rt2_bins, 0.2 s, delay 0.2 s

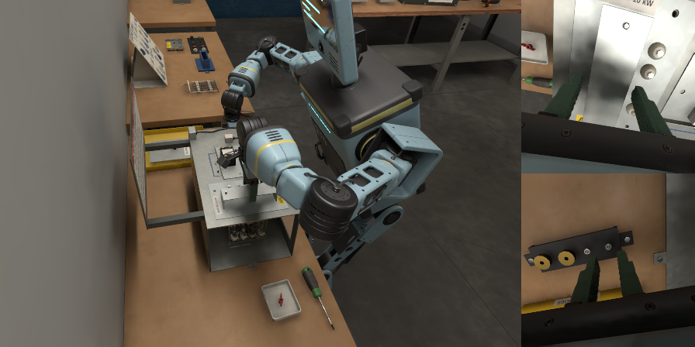R 355 -371 816, 0 0 -100, 1 100 0, 24. L 410 123 1008, 0 0 -100, -1 -100 0, 64. Base. Camera 618 822 1715, -24 -71 -66, -96 27 6

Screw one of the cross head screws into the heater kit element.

0 128 128 128 128 128 128 200 123 155 147 129 127 128 107 128 128 128
